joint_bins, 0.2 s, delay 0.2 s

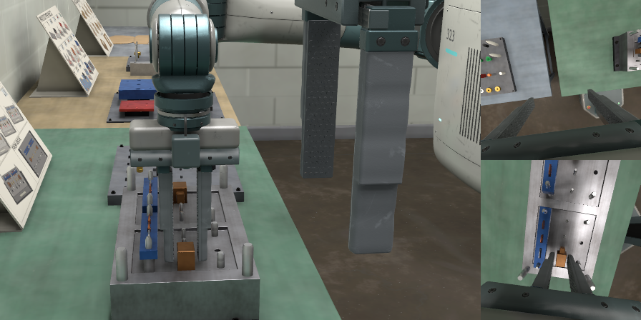R joints 94 1 -92 91 -86 88 0, 535 125 67, 0 0 -100, -100 0 0, 30. L joints 126 76 -95 108 -72 116 -145, 446 504 278, 0 0 -100, 0 -100 0, 128. Torso joints 664. Base. Camera 570 937 435, -12 -95 -29, -99 12 1

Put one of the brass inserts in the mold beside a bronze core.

135 134 134 132 135 134 121 59 128 128 128 128 128 128 128 255 128 128 128 128
